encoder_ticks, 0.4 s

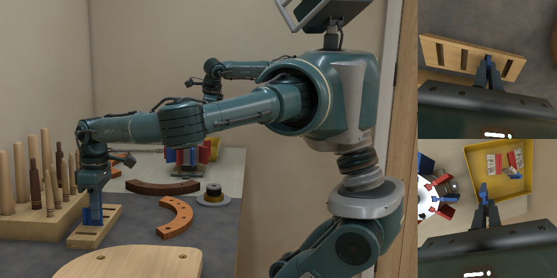R joints 87 40 -85 98 -109 94 30, 526 -206 890, 25 -17 -95, 41 -87 26, 7. L joints 81 74 -93 89 88 -78 -140, 444 461 794, 1 0 -100, -41 91 0, 7. Torso joints 307. Base. Camera -347 1281 1271, 49 -84 -25, -86 -50 1
3038,2506,1082,3167,806,3118,2395,7,2972,2886,986,3061,3044,1163,455,7,307,0,0,2048

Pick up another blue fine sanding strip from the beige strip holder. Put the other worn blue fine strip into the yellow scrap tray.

2966,2537,1020,3118,656,2987,2360,0,2972,2886,986,3061,3044,1163,455,0,307,0,0,2048
